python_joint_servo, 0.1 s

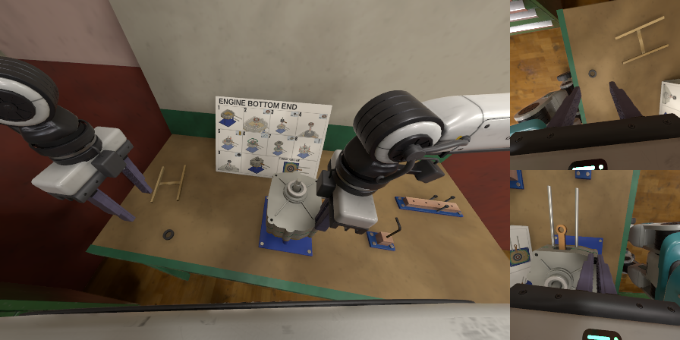R joints 102 47 -97 137 -82 86 14, 294 -156 177, -1 0 -100, -97 26 1, 7. L joints 114 67 -107 129 100 -88 -40, 345 271 196, 0 0 -100, 98 -17 0, 62. Torso joints 387. Base. Camera 146 -2 550, 63 -1 -77, -2 -100 0
right.servo_j([1.781, 0.819, -1.687, 2.388, -1.439, 1.496, 0.244])
right.gripper.move(0.007)
left.servo_j([1.987, 1.176, -1.876, 2.246, 1.747, -1.538, -0.703])
left.gripper.move(0.062)
torso.move(0.387)
base.move(0.000, 0.000, 0.000)

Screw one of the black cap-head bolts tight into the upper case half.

right.servo_j([1.797, 0.818, -1.701, 2.388, -1.434, 1.486, 0.353])
right.gripper.move(0.000)
left.servo_j([1.987, 1.175, -1.875, 2.245, 1.748, -1.538, -0.704])
